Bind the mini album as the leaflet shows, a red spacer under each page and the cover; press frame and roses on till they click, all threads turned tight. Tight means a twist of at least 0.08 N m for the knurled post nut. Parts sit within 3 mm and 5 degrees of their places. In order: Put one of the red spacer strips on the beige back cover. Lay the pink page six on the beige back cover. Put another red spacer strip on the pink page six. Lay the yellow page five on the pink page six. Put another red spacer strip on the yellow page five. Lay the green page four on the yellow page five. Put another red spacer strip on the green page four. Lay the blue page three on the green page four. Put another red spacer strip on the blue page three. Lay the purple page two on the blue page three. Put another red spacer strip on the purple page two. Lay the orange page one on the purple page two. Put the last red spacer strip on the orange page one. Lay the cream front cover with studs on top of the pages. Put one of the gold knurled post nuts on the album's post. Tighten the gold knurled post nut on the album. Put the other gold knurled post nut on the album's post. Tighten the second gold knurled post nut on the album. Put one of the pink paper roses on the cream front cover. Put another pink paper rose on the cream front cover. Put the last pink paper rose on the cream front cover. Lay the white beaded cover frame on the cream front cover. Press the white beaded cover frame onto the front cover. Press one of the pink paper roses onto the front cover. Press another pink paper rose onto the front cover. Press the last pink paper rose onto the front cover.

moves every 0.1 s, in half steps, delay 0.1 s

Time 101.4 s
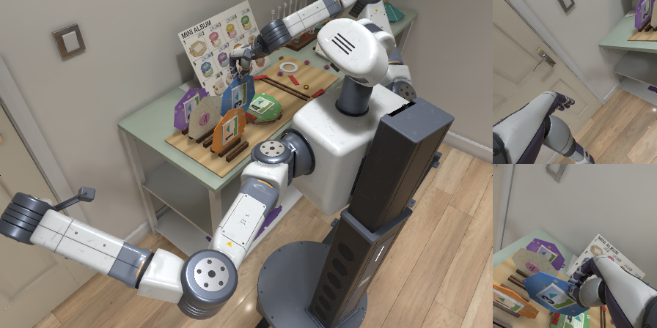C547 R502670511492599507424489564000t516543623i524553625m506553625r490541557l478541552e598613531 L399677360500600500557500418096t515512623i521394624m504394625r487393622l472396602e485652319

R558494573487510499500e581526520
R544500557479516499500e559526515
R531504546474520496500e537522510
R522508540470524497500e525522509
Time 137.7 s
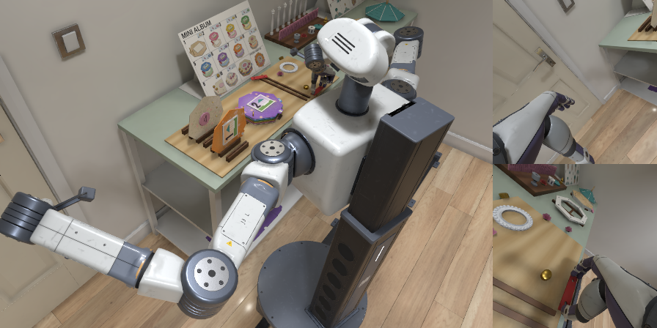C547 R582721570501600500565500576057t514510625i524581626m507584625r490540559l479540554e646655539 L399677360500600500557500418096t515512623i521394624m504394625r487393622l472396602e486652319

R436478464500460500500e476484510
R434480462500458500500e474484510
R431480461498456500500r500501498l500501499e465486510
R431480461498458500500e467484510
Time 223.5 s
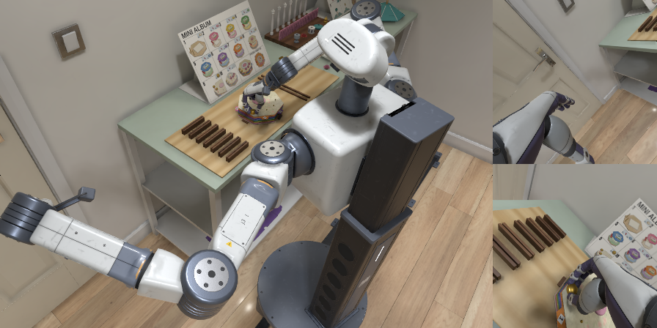C547 R513716523500600500414500552012t512532624i524558625m507561625r490540561l479540555e604635543 L399677360500600500557500418096t515512623i521394624m504394625r487393622l472396602e485652319

R501500504500550500500t509524491i498489496m499487494l500501498
R501500504500532500500t511527489i497488495m499485493r500501498l500501498
Rt513528489m499484493r500501498l500501498
hold
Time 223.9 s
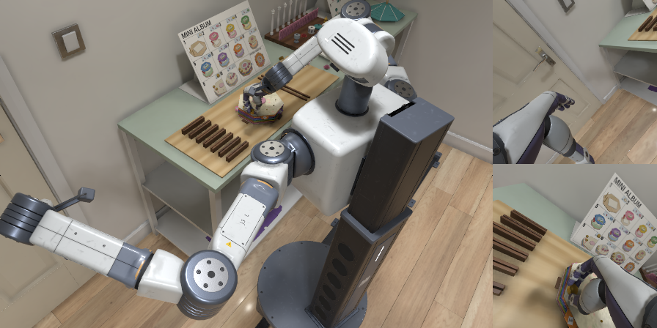C547 R512716523499600500437499577011t509533624i524556625m507561625r490540558l479541553e596636542 L399677360500600500557500418096t515512623i521394624m504394625r487393622l472396602e486652319

R503500503500502498500t514528488r499501499l500501499
hold
Rt516528488m498484492r500501499
Rt512522493i498491497m498487495
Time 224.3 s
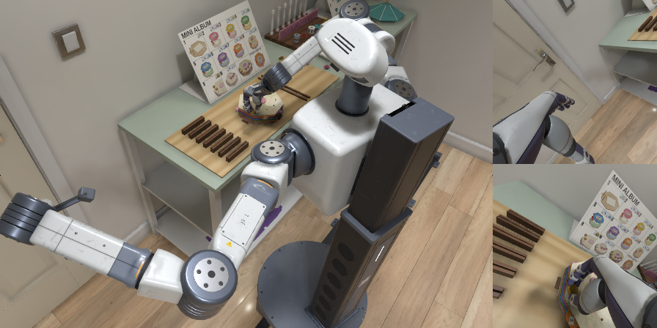C547 R512716523500600500438500579011t509533624i524556625m507561625r490541557l478542551e596636542 L399677360500600500557500418096t515512623i521394624m504394625r487393622l472396602e486652319

Rt504508498i499497499m499496498
Rt500499500i500501500m501501500r500499500
Rt500497500i500504500m501503500
Rt501495500i500505500m501505500
R502500501t504493500i500510500m499507500r500499502l500498504
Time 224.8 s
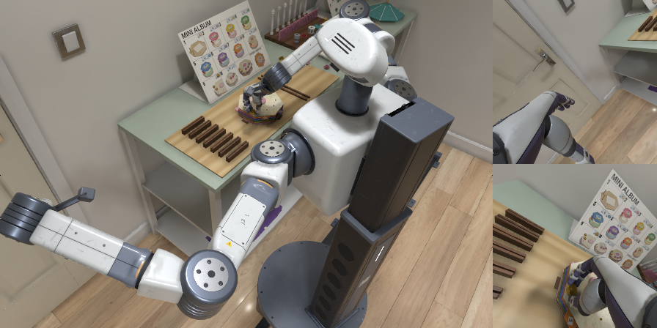C547 R513716524500600500439500579018t508529624i525559625m508564625r490541556l478542551e596636542 L399677360500600500557500418096t515512623i521394624m504394625r487393622l472396602e486652319

Rt505496501i500511500m499504500r500500505l500499503
Rt505498501i499506500r500499505l501498505
Rt503501500i499501500l500500503
R500494500r500501504l500500503
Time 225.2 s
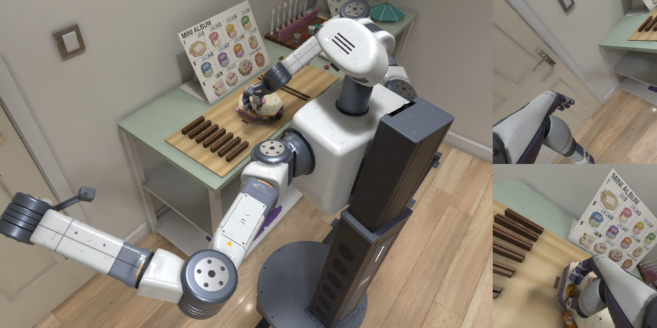C547 R513716524500600500439500579030t514524625i524569625m507569626r490540561l479540556e596635542 L399677360500600500557500418096t515512623i521394624m504394625r487393622l472396602e486652319

R500486500r500501504l500500502
R500466500
R500448500l500500501
R500436500l500500501e516460488
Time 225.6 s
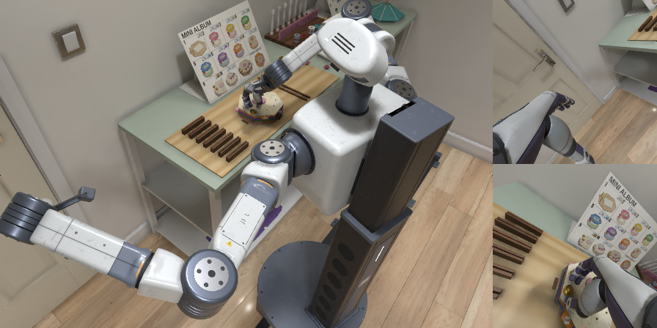C547 R513712524500600500439500579028t514526624i524568625m507569626r490541565l478540558e597634541 L399677360500600500557500418096t515512623i521394624m504394625r487393622l472396602e486652319

R500436500e513460487
R500446500l501499501
R500462500
R500482500
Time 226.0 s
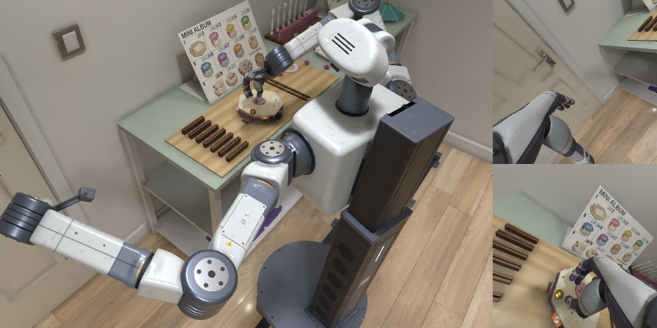C547 R513699524500600500439500579028t514526624i524568625m507569626r490541566l479539559e600626539 L399677360500600500557500418096t515512623i521394624m504394625r487393622l472396602e485652319

hold
hold
hold
B501498503
B502492509
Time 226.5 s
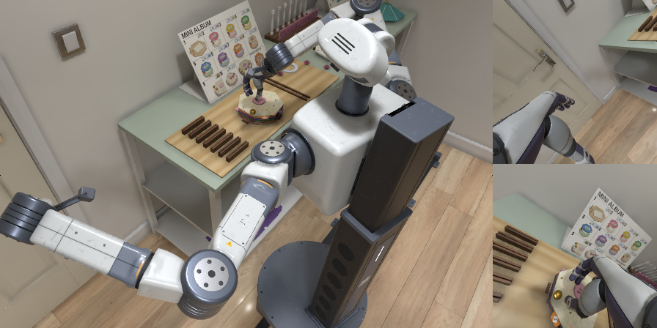C547 R513699524500600500439500579028t514526624i524568625m507569626r490541566l479539559e600626539 L399677360500600500558500418096t515512623i521394624m504394625r487393622l472396602e485652319

B504483517
B507474526
B509465536
B509457544
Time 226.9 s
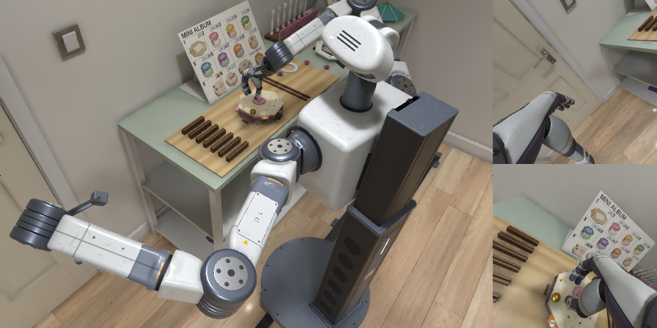C547 R512699526500600500434500575028t514526624i524568625m507569626r490541566l479539559e599626545 L408677356500600500562500422096t515512623i521394624m504394625r487393622l472396602e494652320

B509449551
B509442557
B508436562
B505433565
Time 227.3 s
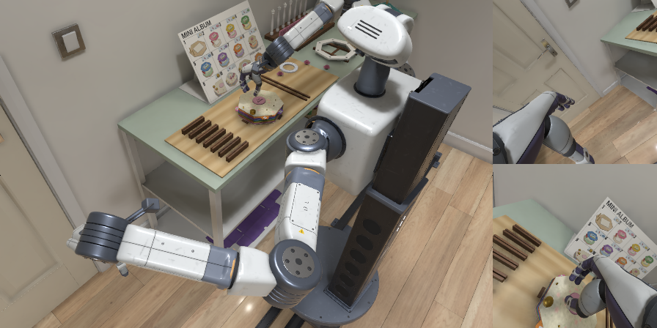C547 R511699531500600500424500565028t514526624i524568625m507569626r490541566l479539559e594626562 L434677348500600500573500432096t515512623i521394624m504394625r487393622l472396602e522652324

B502430568
B498428569
B495428569
B492430568
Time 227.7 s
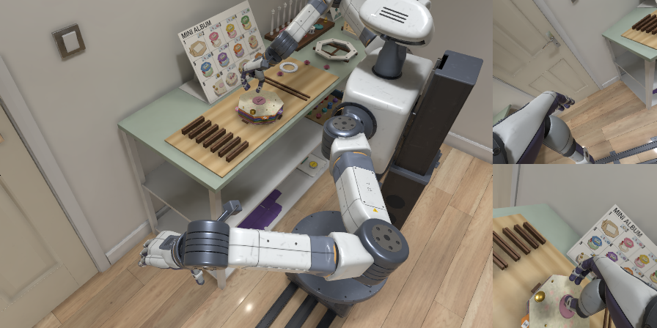C547 R513699535500600500412500548028t514526624i524568625m507569626r490541566l479539559e588626582 L473677340500600500585500448096t515512623i521394624m504394625r487393622l472396602e563652335

B488434565
B486440560
B486446555
B485453549
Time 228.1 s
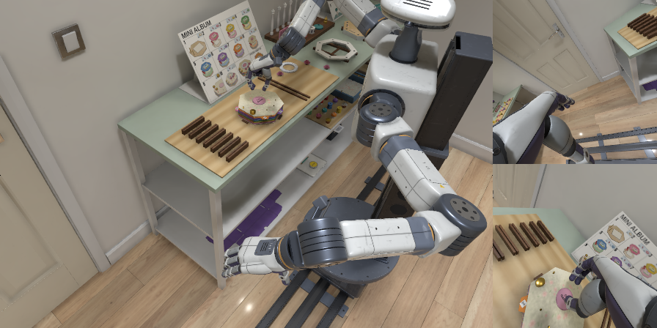C547 R519699537500600500405500530028t514526624i524568625m507569626r490541566l479539559e582626599 L520677338500600500594500466096t515512623i521394624m504394625r487393622l472396602e614652353

B486462541
B488470532
B491479523
B494487514
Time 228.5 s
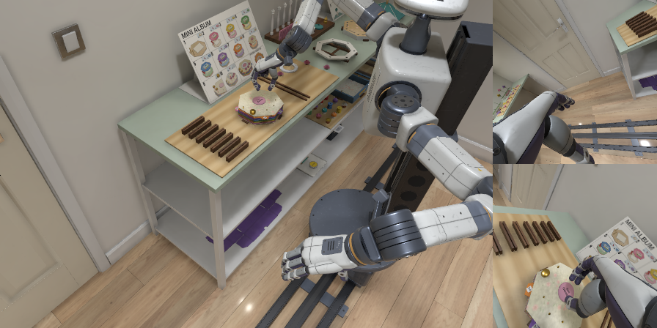C547 R524699536500600500402500520028t514526624i524568625m507569626r490541566l479539559e580626605 L544677338500600500597500475096t515512623i521394624m504394625r487393622l472396602e636652363

hold
hold
hold
hold
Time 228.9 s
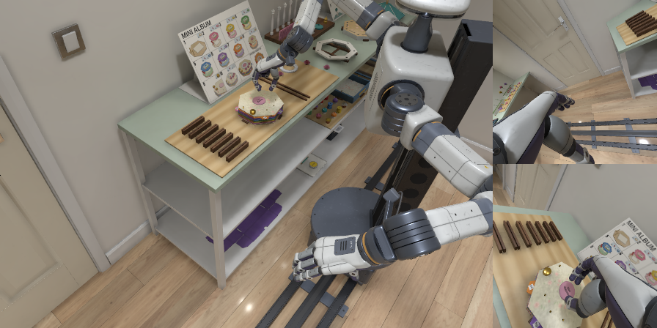C547 R524699536500600500402500519028t514526624i524568625m507569626r490541566l479539559e580626605 L546677338500600500597500476096t515512623i521394624m504394625r487393622l472396602e638652364

hold
R505502511500498500500t501497500i500503500m500502500
R507504523498494499500
R515508546495488497500
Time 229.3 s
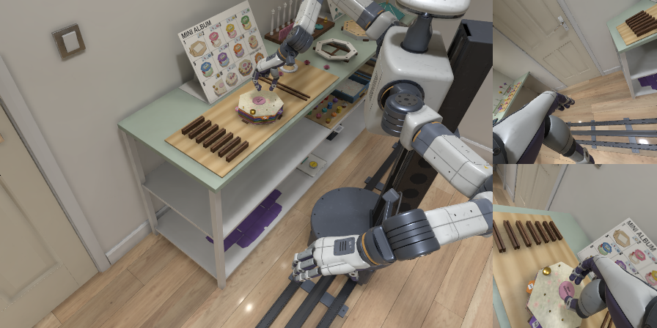C547 R525699537500600500402500518032t515523624i524571625m507570626r490541566l479539559e582627607 L546677338500600500597500476096t515512623i521394624m504394625r487393622l472396602e638652364

R522510569495482495500t500499500
R530514594492474494500e596532593
R536516609490470492500e614540593
R537518617488468493500e627548587
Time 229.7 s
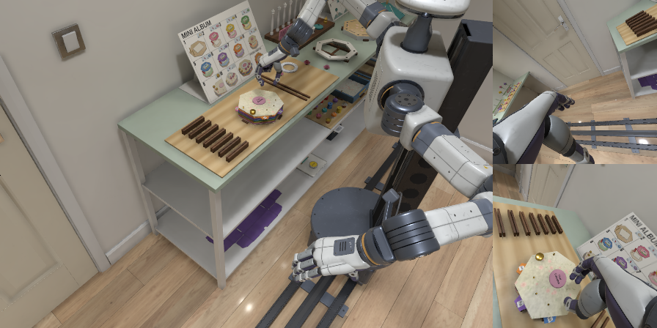C547 R529701551504600496400504505034t515523624i524571625m507571626r490541566l479539559e592631619 L546677338500600500597500476096t515512623i521394624m504394625r487393622l472396602e638652364

R537518617488468493500e628554575
R538520618488468493500e622554558
R538520618488468493500
R538520620488468493500
